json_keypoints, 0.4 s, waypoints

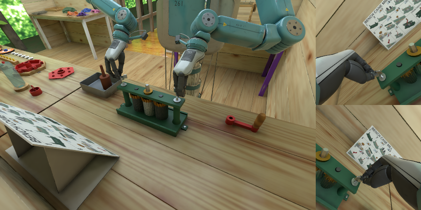R 512 -136 177, 14 0 -99, 99 0 14, 0, tips 14 39 124, 22 52 126, 4 48 124. L 511 145 178, 14 0 -99, -99 -1 -14, 0, tips 14 -37 124, 20 -50 126, 4 -50 124. Base. Camera 905 312 484, -64 -42 -64, -51 86 -7
{"right": {"points": [495.7, -135.8, 295.5, 502.5, -135.6, 175.3, 522.3, -135.5, 178.0], "thumb": [13.8, 39.4, 124.0], "index": [22.1, 51.6, 125.9], "middle": [4.2, 48.1, 124.3]}, "left": {"points": [494.2, 144.4, 296.3, 501.4, 144.6, 176.1, 521.2, 144.8, 178.9], "thumb": [13.7, -37.1, 124.3], "index": [19.9, -50.4, 125.5], "middle": [4.1, -49.9, 123.8]}, "base": [0.0, 0.0, 0.000]}

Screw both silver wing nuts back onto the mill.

{"right": {"points": [495.7, -136.5, 293.8, 502.1, -135.6, 173.5, 522.0, -135.6, 176.2], "thumb": [18.8, 51.4, 120.0], "index": [20.2, 39.8, 121.0], "middle": [4.4, 47.3, 122.9]}, "left": {"points": [494.4, 144.9, 294.0, 500.8, 144.3, 173.7, 520.6, 144.4, 176.4], "thumb": [16.8, -49.3, 120.5], "index": [19.5, -38.8, 120.8], "middle": [4.2, -49.4, 123.4]}, "base": [0.0, 0.1, 0.000]}
